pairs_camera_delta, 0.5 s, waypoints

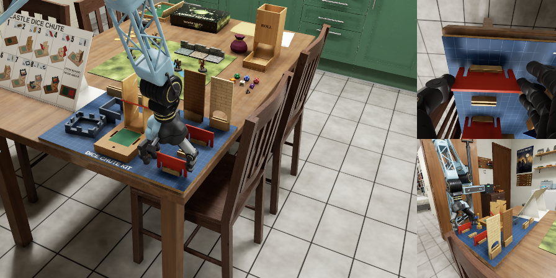R -111 61 1293, 3 70 71, -90 -29 33, 98, tips 0 -62 175, 30 71 178, 0 59 179, -30 71 178. Base. Camera 855, 5 -82 -57

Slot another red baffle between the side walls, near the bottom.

position x=+1 y=-23 z=-15 rotation rx=+0.5 ry=+0.0 rz=+0.0 grip=-14 thumb thumb_x=+0 thumb_y=+18 thumb_z=+0 index index_x=+0 index_y=+0 index_z=+0 middle middle_x=+0 middle_y=-22 middle_z=-1 ring ring_x=+0 ring_y=-1 ring_z=+0 | base forward=+0 left=+0 turn_left=+0.0
